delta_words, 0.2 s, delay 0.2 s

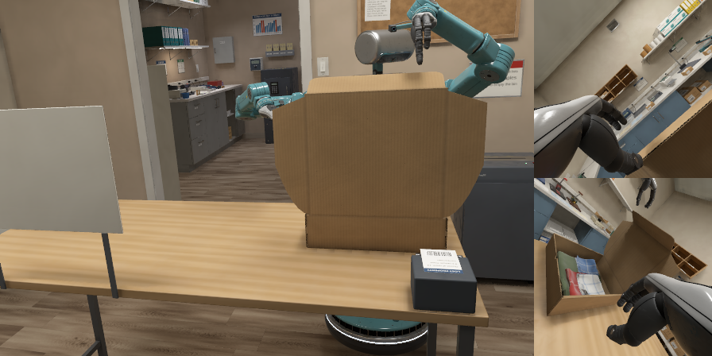R 34 294 1508, 10 97 -24, 38 -26 -89, 36, tips 15 22 124, 21 72 125, 4 72 125. L 388 22 1175, -14 85 -51, 21 53 82, 56, tips 15 -11 124, 21 -82 125, 4 -82 125. Base. Camera 536, -2 27 96, 100 7 0

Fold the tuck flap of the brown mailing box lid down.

R right 0 open 1t500500500i500500500m500500500 L left 5 up 6 near 45 tipaway 11 tipright 3 close 5t500497500i500502500m500502500 B500500500
